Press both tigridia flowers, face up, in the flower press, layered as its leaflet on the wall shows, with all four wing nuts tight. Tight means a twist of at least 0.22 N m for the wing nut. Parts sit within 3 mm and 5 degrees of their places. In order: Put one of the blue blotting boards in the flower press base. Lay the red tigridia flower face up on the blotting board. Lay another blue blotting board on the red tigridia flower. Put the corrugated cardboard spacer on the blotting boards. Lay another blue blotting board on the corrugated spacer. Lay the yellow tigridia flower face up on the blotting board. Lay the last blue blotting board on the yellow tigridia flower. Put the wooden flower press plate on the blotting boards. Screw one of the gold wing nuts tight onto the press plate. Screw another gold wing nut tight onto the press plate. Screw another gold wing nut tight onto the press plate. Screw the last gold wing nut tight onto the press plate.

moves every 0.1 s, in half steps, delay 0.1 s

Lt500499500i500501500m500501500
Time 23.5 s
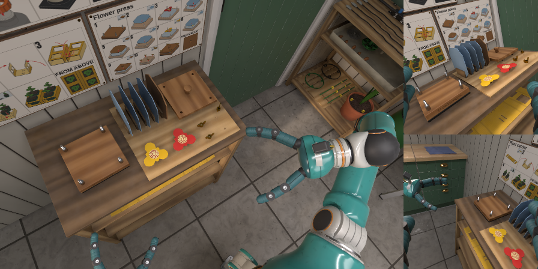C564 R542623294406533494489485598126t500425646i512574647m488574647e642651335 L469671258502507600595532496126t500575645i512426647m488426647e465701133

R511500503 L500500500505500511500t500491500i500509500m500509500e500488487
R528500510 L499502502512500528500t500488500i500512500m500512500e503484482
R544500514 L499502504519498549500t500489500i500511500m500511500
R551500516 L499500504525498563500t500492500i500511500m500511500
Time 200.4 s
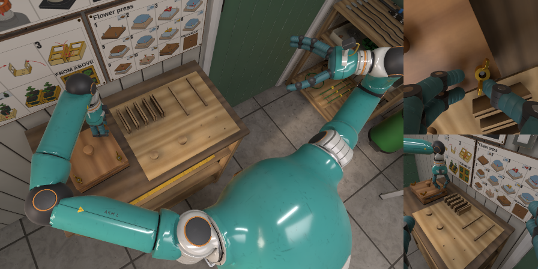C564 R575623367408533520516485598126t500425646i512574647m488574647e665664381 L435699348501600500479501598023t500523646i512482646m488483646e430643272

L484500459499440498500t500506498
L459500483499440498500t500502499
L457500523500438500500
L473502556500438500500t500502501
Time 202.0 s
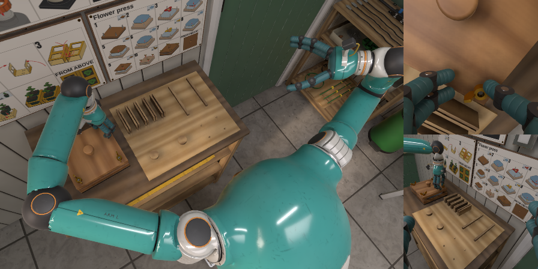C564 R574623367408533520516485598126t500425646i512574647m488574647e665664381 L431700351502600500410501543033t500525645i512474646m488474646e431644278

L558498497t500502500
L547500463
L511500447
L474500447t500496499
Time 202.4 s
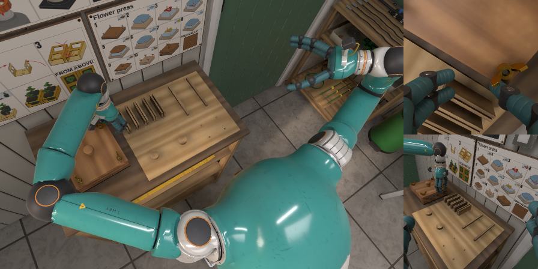C564 R575623367408533520516485598126t500425646i512574647m488574647e665664381 L441700349501600501410501544039t500530646i512474646m488474646e431643273

L448502474
L440504510
L463502543e506500542
L494502558t500503501
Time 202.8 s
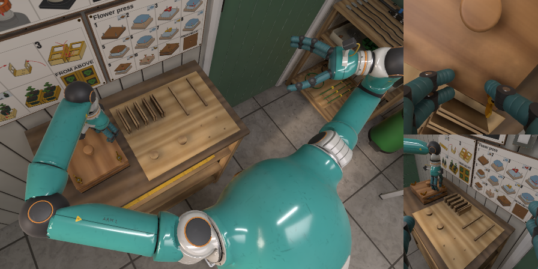C564 R575623367408533520516485598126t500425646i512574647m488574647e665664381 L431700346502600500410502543033t500524645i512474646m488474646e431643273

L531500547t500503501
L556500521t500503501
L555498481
L534500452
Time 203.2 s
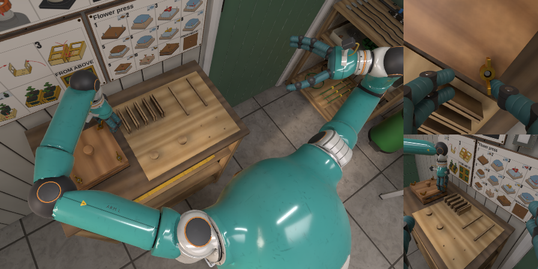C564 R575623367408533520516485598126t500425646i512574647m488574647e665664381 L438700353501600500410501543039t500531646i512474646m488474646e432643278

L494500445t500496499
L461502455t500495499
L444502488
L445502525
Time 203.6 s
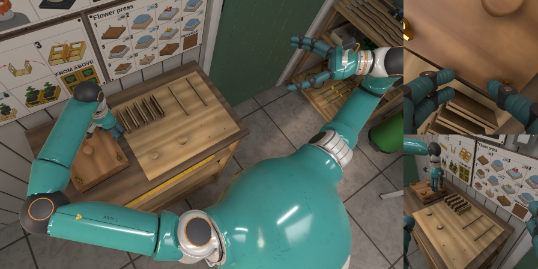C564 R575623367408533520516485598126t500425646i512574647m488574647e665664381 L436700344501600501410501544034t500525645i512474646m488474646e430643270

L475502549
L512502555t500503500
L530500537t500503500
L529498514t500502500
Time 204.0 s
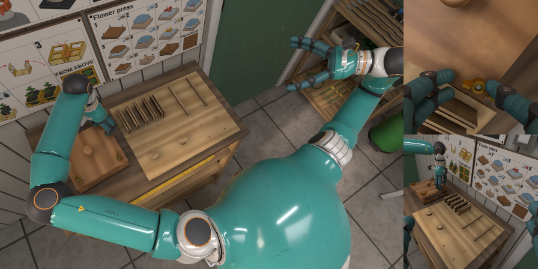C564 R574623367408533520516485598126t500425646i512574647m488574647e665664381 L433701353502600500410502543036t500527645i512474646m488474646e432644279

L502498499499500498500
L471500494499500496500
L464500492499500496500t500498500e499496498
L473500494
